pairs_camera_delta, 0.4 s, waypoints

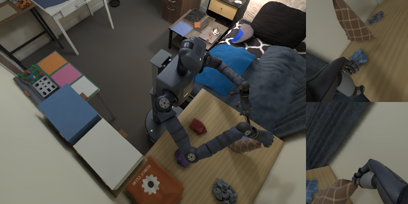R 656 221 960, 42 49 76, 88 -2 -47, 0, tips 14 42 125, 21 48 125, 6 50 127, -13 47 122, -27 49 109. L 697 68 1310, 5 48 87, -29 -83 48, 46, tips 15 -16 124, 21 -77 125, 4 -77 125, -12 -78 121, -28 -80 109. Base. Camera 1310, -3 -44 -90

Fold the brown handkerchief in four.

R: position x=+19 y=+33 z=-40 rotation rx=+0.3 ry=+4.7 rz=+0.6 grip=+1 thumb thumb_x=+6 thumb_y=+38 thumb_z=-19 index index_x=-3 index_y=-19 index_z=-10 middle middle_x=-1 middle_y=-13 middle_z=-7 little little_x=+0 little_y=+0 little_z=+0 | L: position x=+0 y=+0 z=+0 grip=+1 thumb thumb_x=+0 thumb_y=+0 thumb_z=+0 index index_x=+0 index_y=-1 index_z=+0 middle middle_x=+0 middle_y=+0 middle_z=+0 ring ring_x=+0 ring_y=+0 ring_z=+0 little little_x=+0 little_y=+0 little_z=+0 | base forward=+0 left=+0 turn_left=+0.0
